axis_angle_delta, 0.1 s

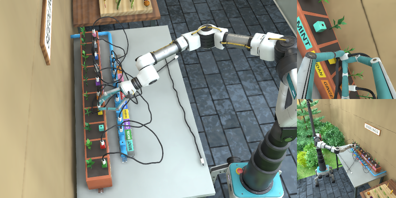R 888 -126 962, 86 31 -41, 50 -70 51, 12, tips 0 -12 198, -10 7 193, -14 3 198. Base. Camera 652 889 2294, -1 -62 -78, -100 1 0

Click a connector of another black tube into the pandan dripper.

position: -0.1 0.1 0.0; rotation: 0.57 -0.82 0.02 0.5; gripper: 4.7; thumb: 0.0 3.5 -1.6; index: -1.9 -2.4 -1.6; middle: 4.3 -2.0 -2.3
